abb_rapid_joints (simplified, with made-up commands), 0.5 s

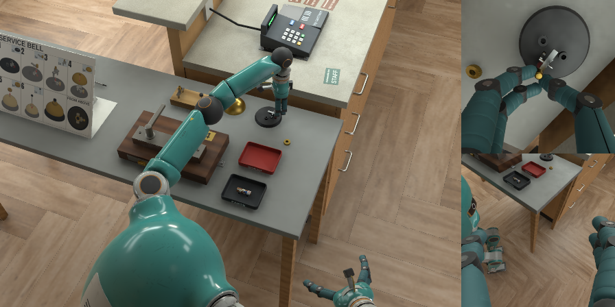R joints 6 92 81 105 -35 93 -124, 344 -323 271, 28 78 -56, 96 -26 11, 126, tips 0 -75 146, 12 74 147, -12 74 147. L joints 124 58 -68 35 -89 108 69, 666 358 49, -7 -6 -100, 45 89 -9, 0, tips 0 9 145, 12 -10 147, -12 -2 144. Torso joints 302. Base. Camera -147 -720 1520, 30 54 -79, 84 -54 -5
T_ROB_R: MoveAbsJ [5.6,91.8,80.6,104.8,-35.0,92.6,-123.9], v10, fine, tool0;
T_ROB_R: g_MoveTo 126.1;
T_ROB_R: Set_thumb [0.0,-74.9,145.6];
T_ROB_R: Set_index [11.5,73.6,146.7];
T_ROB_R: Set_middle [-11.5,73.6,146.7];
T_ROB_L: MoveAbsJ [124.0,57.8,-68.4,34.5,-89.2,107.6,68.8], v10, fine, tool0;
T_ROB_L: g_MoveTo 0.0;
T_ROB_L: Set_thumb [0.0,9.3,145.1];
T_ROB_L: Set_index [11.5,-9.5,147.2];
T_ROB_L: Set_middle [-11.5,-2.3,144.1];
Set_torso [302.0];
Set_base [0.0,0.0,0.0];

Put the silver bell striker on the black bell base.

T_ROB_L: MoveAbsJ [123.1,58.3,-68.0,34.9,-88.5,107.7,68.2], v20, fine, tool0;
T_ROB_L: Set_thumb [0.0,3.8,142.8];
T_ROB_L: Set_index [11.5,1.0,143.1];
T_ROB_L: Set_middle [-11.5,-1.4,143.7];
